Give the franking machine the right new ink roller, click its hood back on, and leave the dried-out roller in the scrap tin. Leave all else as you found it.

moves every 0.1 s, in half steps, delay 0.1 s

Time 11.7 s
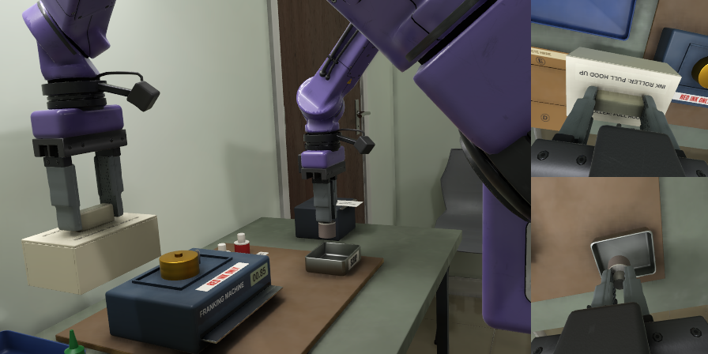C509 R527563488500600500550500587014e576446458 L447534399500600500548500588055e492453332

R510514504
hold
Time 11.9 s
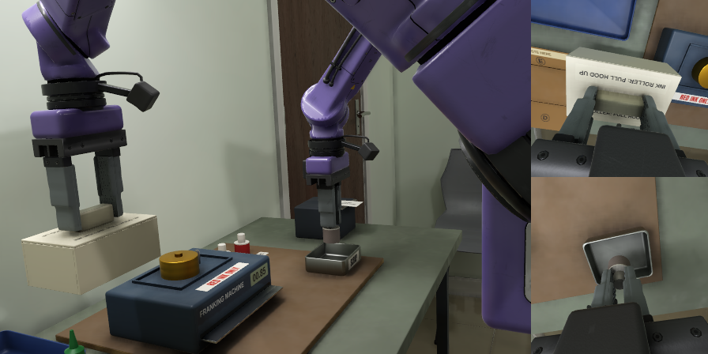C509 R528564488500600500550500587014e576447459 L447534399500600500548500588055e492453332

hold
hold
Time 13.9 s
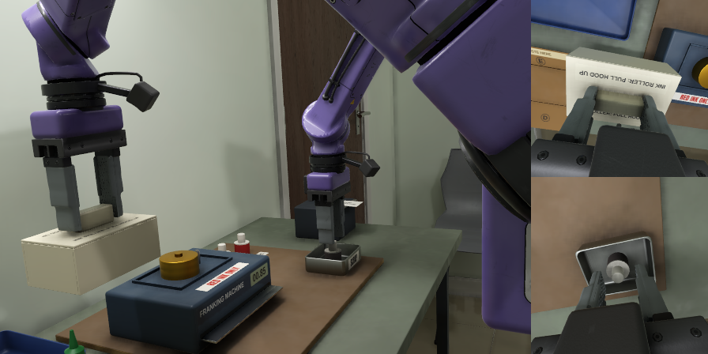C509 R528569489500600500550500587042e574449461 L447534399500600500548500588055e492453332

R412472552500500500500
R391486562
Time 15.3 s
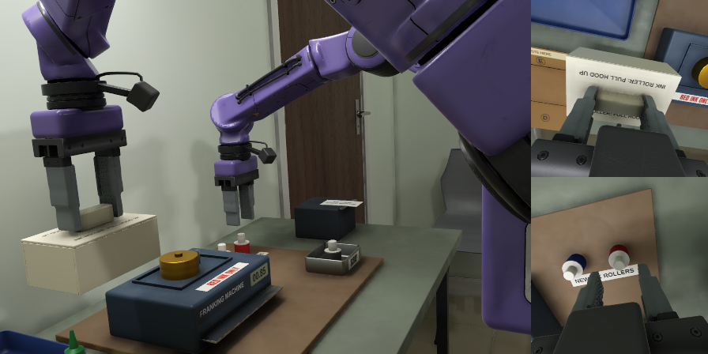C509 R484566514500600500550500587045e550485469 L447534399500600500548500588055e492453332

hold
hold
R500506500500500500496
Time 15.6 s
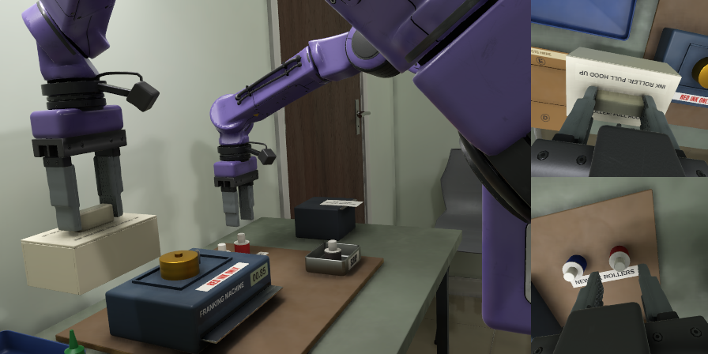C509 R484567514500600500550500587045e550485469 L447534399500600500548500588055e492453332

R500516503500500500489
R500536503
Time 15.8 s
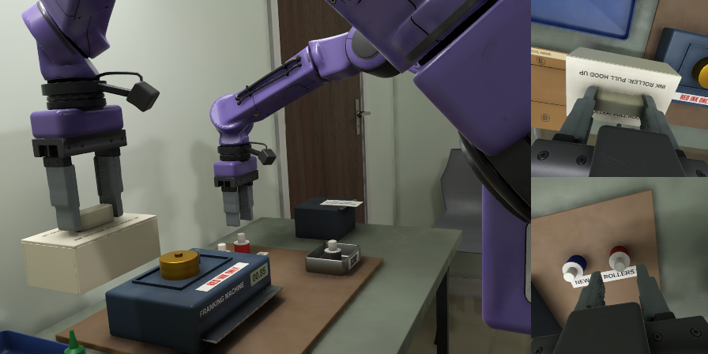C509 R484567514500600500550500587034e549485469 L447534399500600500548500588055e492453332

R500550503
R500552500
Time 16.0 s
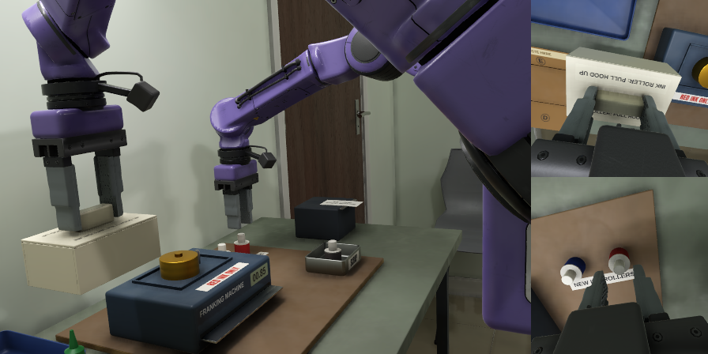C509 R484570515500600500550500587034e549487470 L447534399500600500548500588055e492453332

R500542500
hold
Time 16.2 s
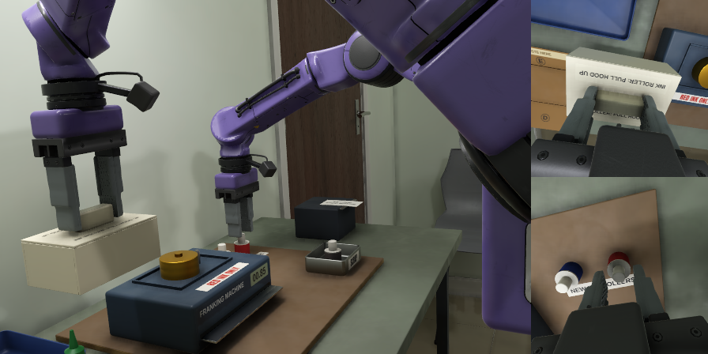C509 R484574515500600500550500587034e548490470 L447534399500600500548500588055e492453332

R500512500500500500497
hold
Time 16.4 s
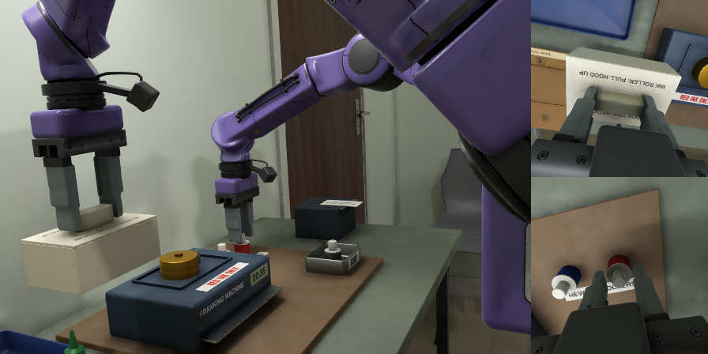C509 R484576515500600500550500587031e548491470 L447534399500600500548500588055e492453332

R500502500500500500469
hold
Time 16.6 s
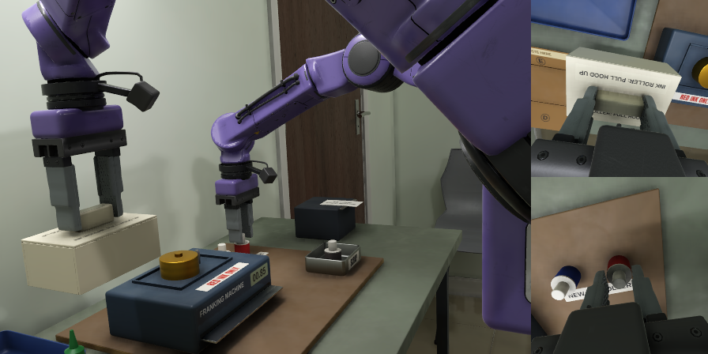C509 R484576515500600500550500587015e548491470 L447534399500600500548500588055e492453332

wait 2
R500498500
R500488500
R501472499
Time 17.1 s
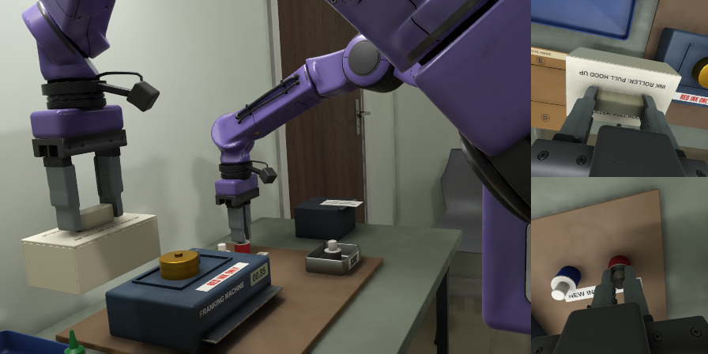C509 R484576515500600500550500587014e548491470 L447534399500600500548500588055e492453332

R500442494
R498414485
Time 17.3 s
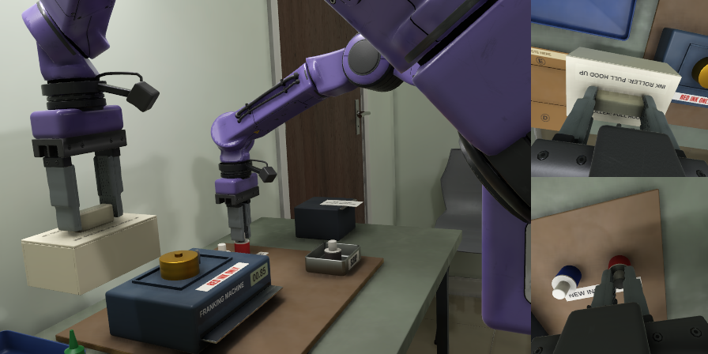C509 R484574515500600500550500587014e548488470 L447534399500600500548500588055e492453332

R491394462
R486388435
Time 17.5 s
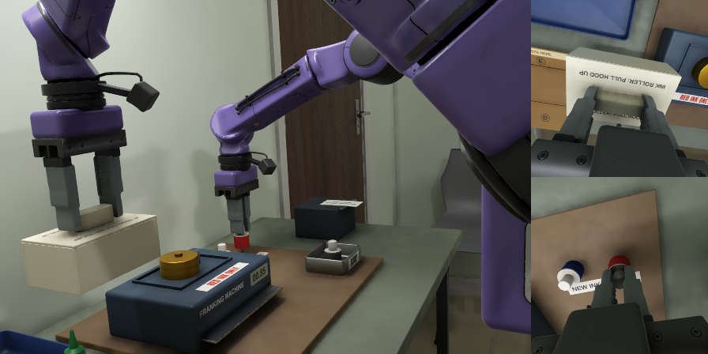C509 R483568514500600500550500587014e549483468 L447534399500600500548500588055e492453332

R479394407
R474406386499500499500
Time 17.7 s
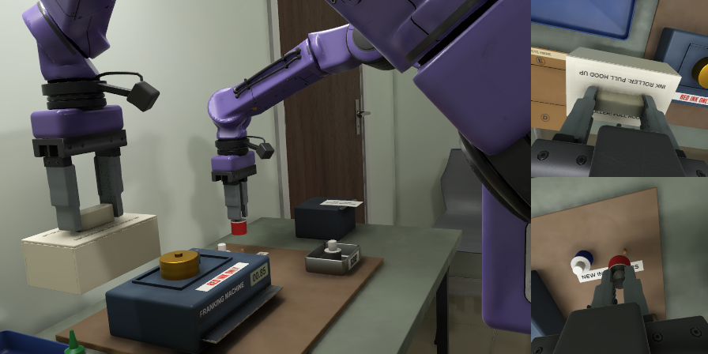C509 R482559509500600501550500587014e550476465 L447534399500600500548500588055e492453332

R471428370
R466450360
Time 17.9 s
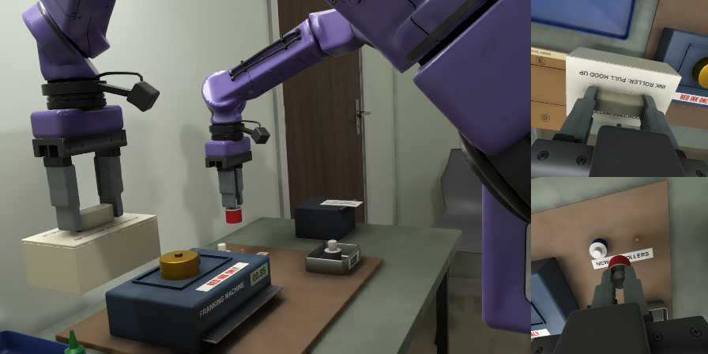C509 R480552500500600501550500587014e551470461 L447534399500600500548500588055e492453332

R466472354
R464486350
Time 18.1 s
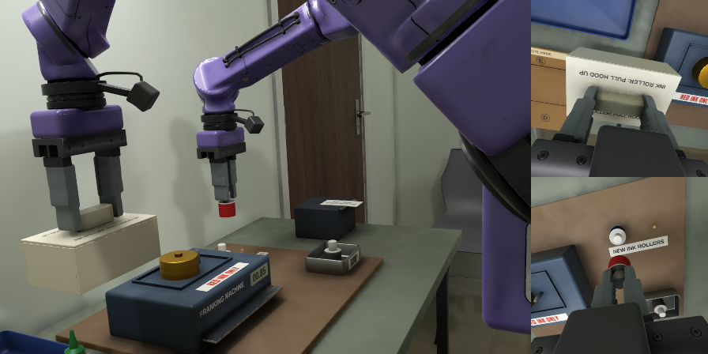C509 R478548490500600500550500587014e550466455 L447534399500600500548500588055e492453332

R464496347
R464500350
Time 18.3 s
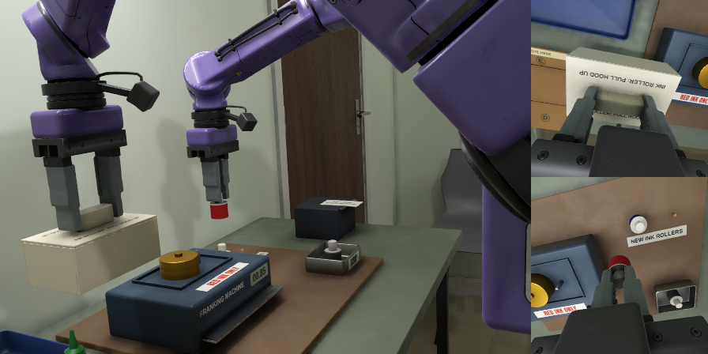C509 R475547478500600500550500587014e549463449 L447534399500600500548500588055e492453332

R469504363
R474508381
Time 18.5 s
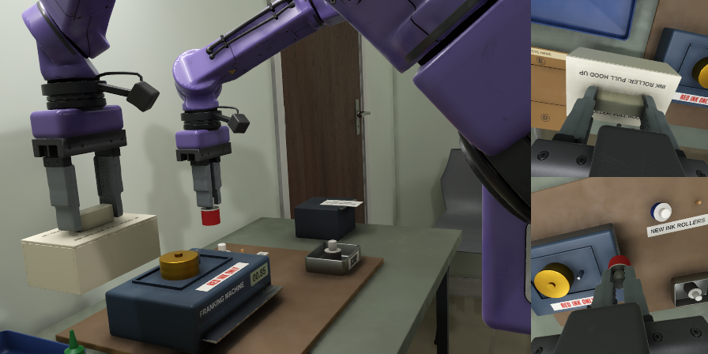C509 R472547467500600500550500587014e547462444 L447534399500600500548500588055e492453332

R481518414
R488524448
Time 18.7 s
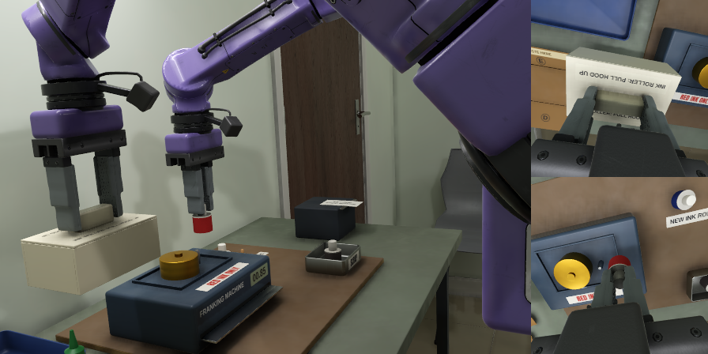C509 R470548458500600500550500586014e546462440 L447534399500600500548500588055e492453332

R495522476
hold
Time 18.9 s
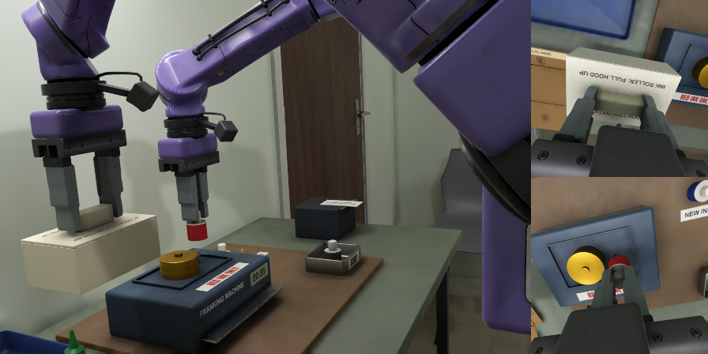C509 R469549454500600500550500586014e545463439 L447534399500600500548500588055e492453332

hold
hold
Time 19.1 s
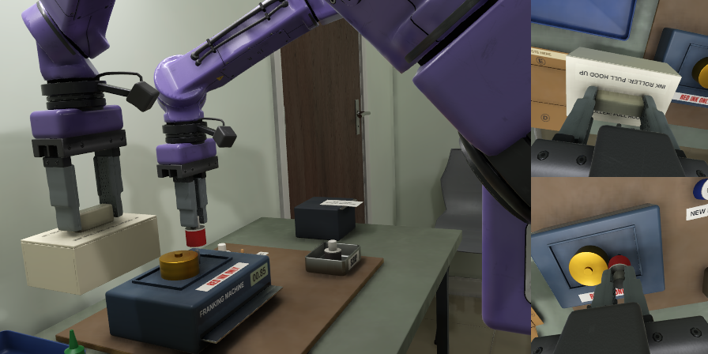C509 R469551453500600500550500586014e545463439 L447534399500600500548500588055e492453332

hold
hold
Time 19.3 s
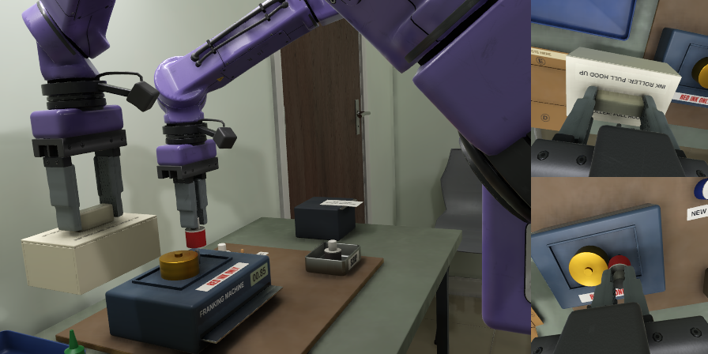C509 R469551453500600500550500587014e545463439 L447534399500600500548500588055e492453332

R501504501
R501508501
R501512501
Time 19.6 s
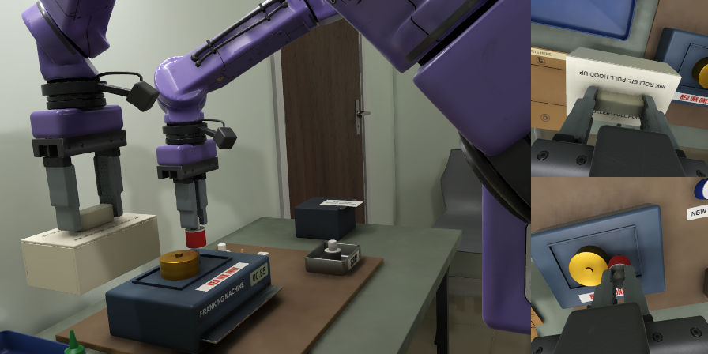C509 R469551453500600500550500587014e545463439 L447534399500600500548500588055e492453332

R500514500
R500516500
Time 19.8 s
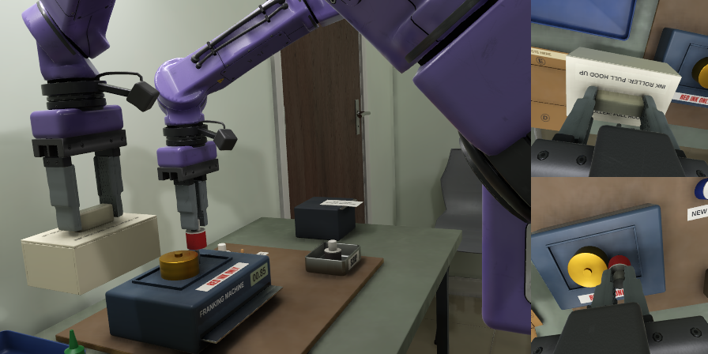C509 R469552453500600500550500587014e545464439 L447534399500600500548500588055e492453332

R500516500
R500514500
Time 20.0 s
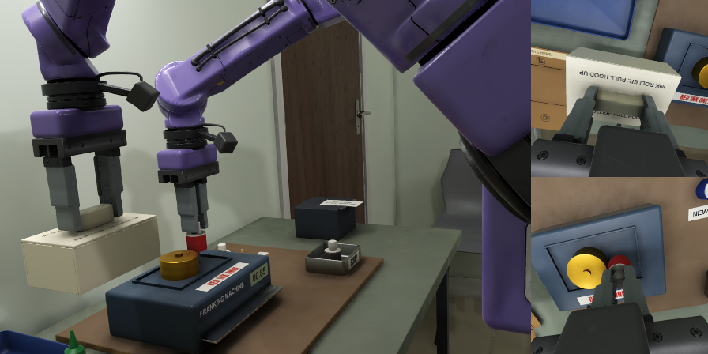C509 R469553453500600500550500587014e544464439 L447534399500600500548500588055e492453332

R500514500
R500514500501500501500
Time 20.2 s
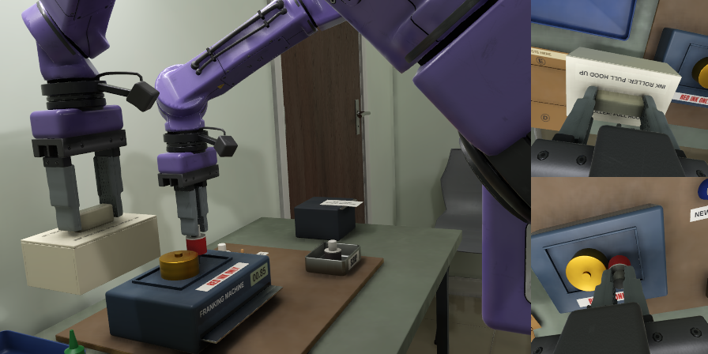C509 R469554453500600500550500587014e544465439 L447534399500600500548500588055e492453332

R500516500
R500516500
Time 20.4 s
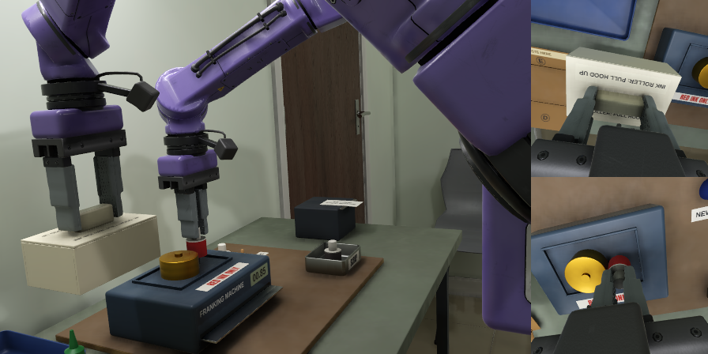C509 R469555453500600500550500587014e544465439 L447534399500600500548500588055e492453332

R500516500
R500516500
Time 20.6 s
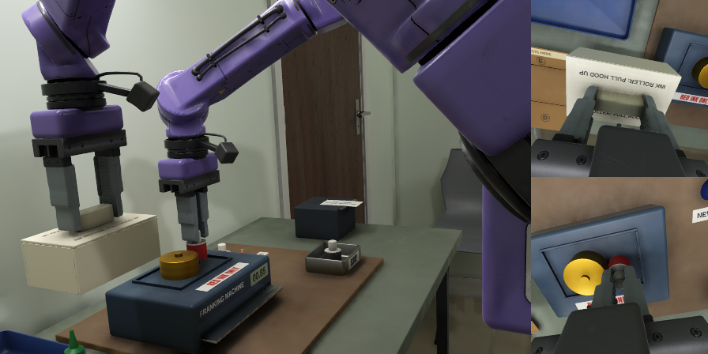C509 R469557453500600500550500587014e543465439 L447534399500600500548500588055e492453332

R500514500
R500510500
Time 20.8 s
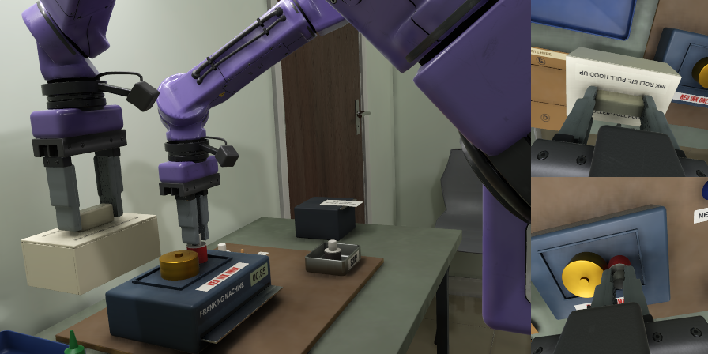C509 R469558453500600500550500587014e543466439 L447534399500600500548500588055e492453332

hold
hold
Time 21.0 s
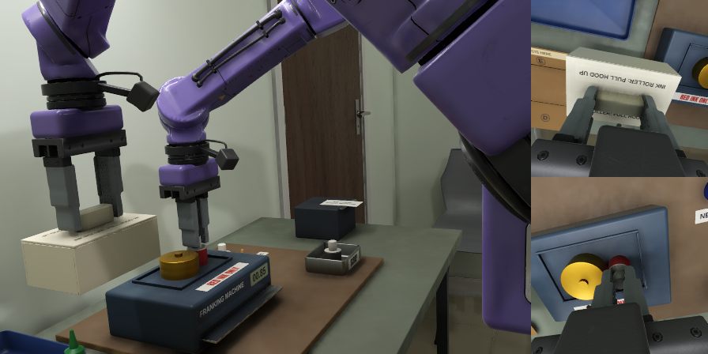C509 R469558453500600500550500586014e543466439 L447534399500600500548500588055e492453332

hold
R500500500
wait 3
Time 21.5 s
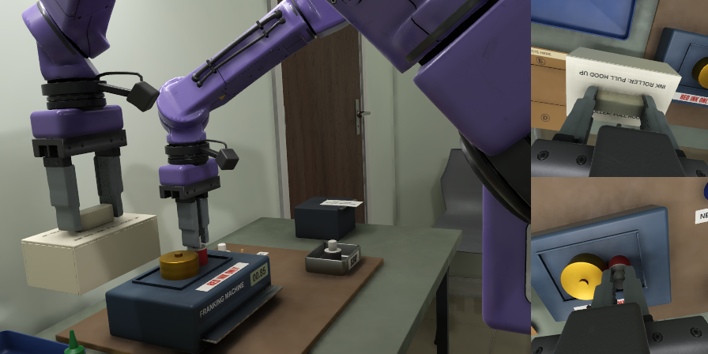C509 R469558453500600500550500587014e543466439 L447534399500600500548500588055e492453332

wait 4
R500500500500500500525
hold
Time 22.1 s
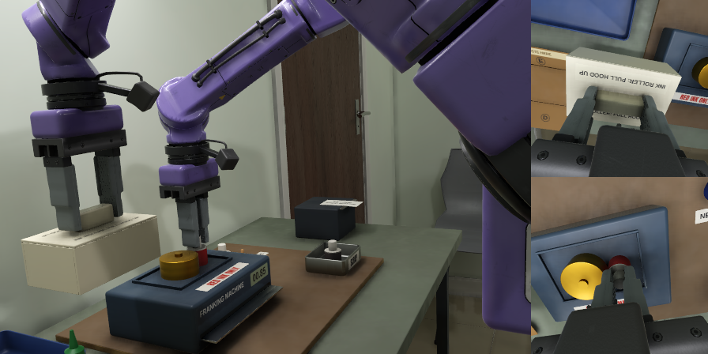C509 R469558453500600500550500587032e543466439 L447534399500600500548500588055e492453332

hold
hold
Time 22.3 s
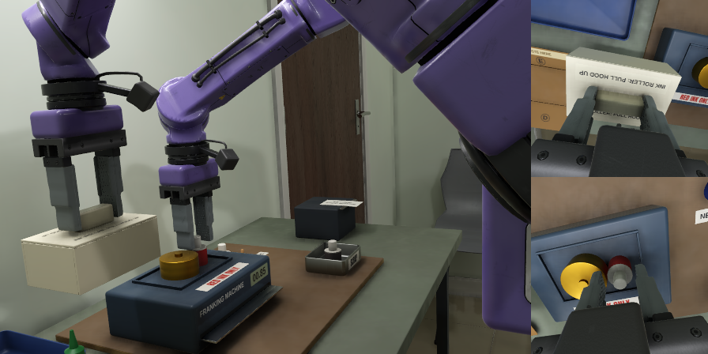C509 R469559453500600500550500587039e543466439 L447534399500600500548500588055e492453332

R500496500
R500488500
R503474503 L500498503
R512448508 L505498513
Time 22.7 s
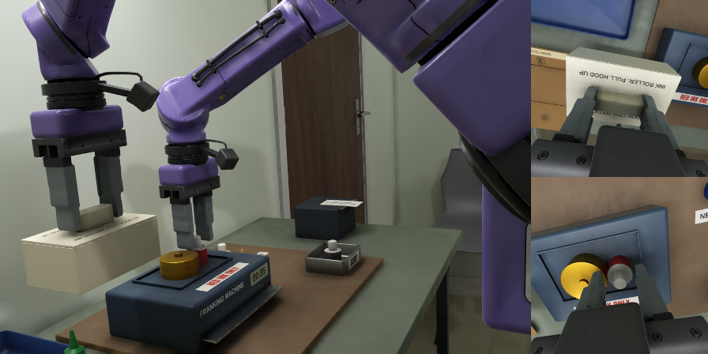C509 R469558453500600500550500587039e543466439 L447534399500600500548500588055e492453332

R526430519 L512498528
R554432542 L524500557
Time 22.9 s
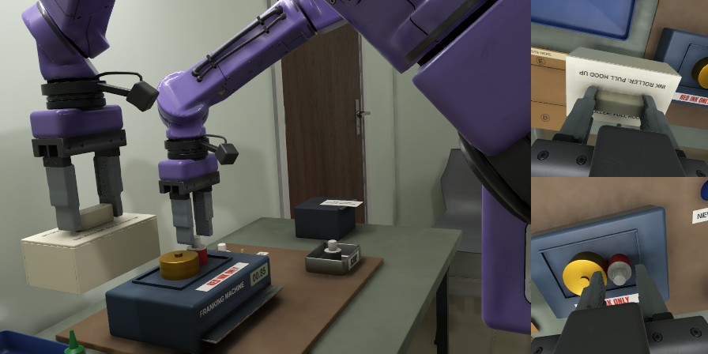C509 R469554454500600500550500587039e545463439 L447534400500600500548500588055e492454334

R581446566 L535500586
R604464585 L544500614
